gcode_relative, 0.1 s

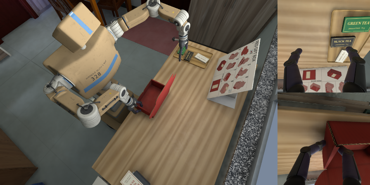R 421 -53 35, 37 14 -92, -7 99 13, 3, tips 0 0 144, 0 19 146. L 480 518 113, 21 1 -98, -5 100 0, 126, tips 0 72 146, 0 -71 147. Base. Camera 670 -282 962, -32 33 -89, 83 55 -10

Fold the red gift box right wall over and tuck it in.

T1 G91 G1 X0.4 Y1.0 Z-0.1 A-0.1 B0.0 C0.0 S0.0
T2 G91 G1 X0.5 Y1.1 Z-0.8 A-0.1 B0.0 C0.0 S126.1
M100 (base) 6.5 21.2 -0.1
